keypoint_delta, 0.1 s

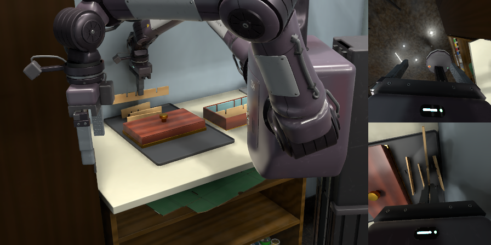R -192 568 1683, -7 99 12, -43 -13 89, 3. L -179 352 760, 0 100 0, -2 0 100, 110. Base. Camera 682, -1 39 92, 100 4 0

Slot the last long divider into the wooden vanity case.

R521493500496500499505502493 L500500501500500500500500500 B500500500
